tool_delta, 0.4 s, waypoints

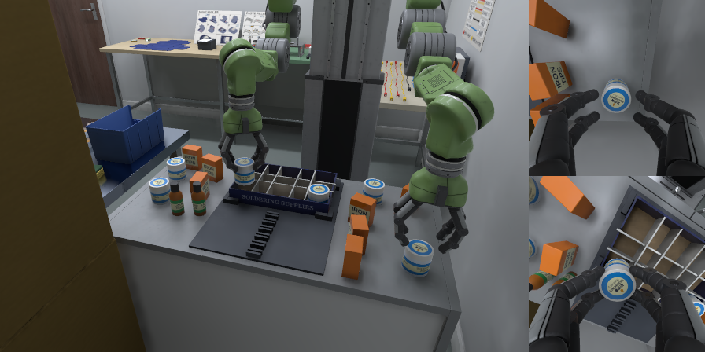R -55 420 800, 0 100 0, 97 0 22, 32, tips 19 -23 146, 18 25 146, -18 26 146, -18 -25 146. L 305 445 537, 0 100 0, 95 0 -30, 51, tips 19 34 146, 18 -34 146, -18 -34 147, -18 34 146. Base. Camera 522, 0 50 87, 100 1 0

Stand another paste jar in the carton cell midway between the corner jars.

R500500500500500500486t500511496i500482495m500484495r500516495 L500500503500499500501t500499500i500500500m500500500r500500500 B500500500
